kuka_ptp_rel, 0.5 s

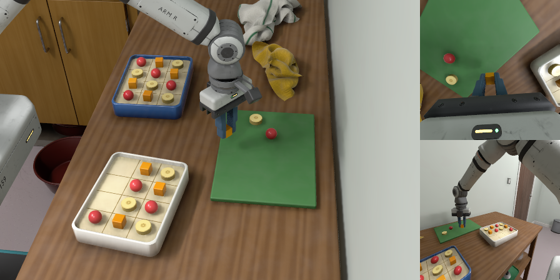R joints -11 40 88 0 52 51, 650 112 69, -1 0 -100, -65 -76 0, 19. Torso joints 494. Base. Camera 756 -776 840, -12 74 -67, 99 13 -3

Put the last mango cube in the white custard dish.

PTP_REL {A1 6.01, A2 -11.89, A3 16.25, A4 0.16, A5 -4.38, A6 -17.35}
GRIP(18.7)
